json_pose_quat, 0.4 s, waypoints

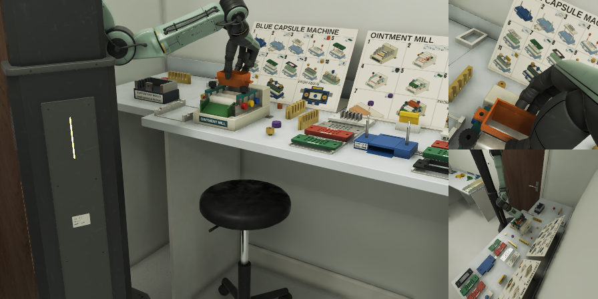R 31 -574 156, 25 12 -96, 47 -88 1, 45, tips 20 24 149, 30 87 150, 8 87 149, -14 51 67. Base. Camera -1495 245 533, 83 -43 -35, -46 -89 -1
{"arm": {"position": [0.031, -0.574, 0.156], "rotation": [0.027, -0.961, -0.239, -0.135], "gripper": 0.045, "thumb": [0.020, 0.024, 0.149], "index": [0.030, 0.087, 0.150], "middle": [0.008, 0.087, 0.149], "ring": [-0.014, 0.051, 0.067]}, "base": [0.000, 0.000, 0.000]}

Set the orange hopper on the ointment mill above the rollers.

{"arm": {"position": [0.031, -0.575, 0.141], "rotation": [0.028, -0.963, -0.236, -0.131], "gripper": 0.030, "thumb": [0.021, 0.042, 0.144], "index": [0.030, 0.078, 0.148], "middle": [0.007, 0.078, 0.147], "ring": [-0.014, 0.052, 0.067]}}
